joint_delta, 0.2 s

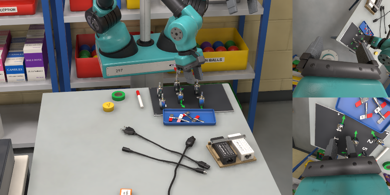R joints -30 42 97 -21 35 22, 646 44 110, 21 22 -95, 38 -92 -13, 28. L joints -15 -4 131 -56 33 -105, 496 273 298, 59 3 -81, 33 -92 21, 94. Camera 2133 -446 1006, -83 17 -53, 21 98 0

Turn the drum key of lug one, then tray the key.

R473504477509599341500 L500500500500499500500
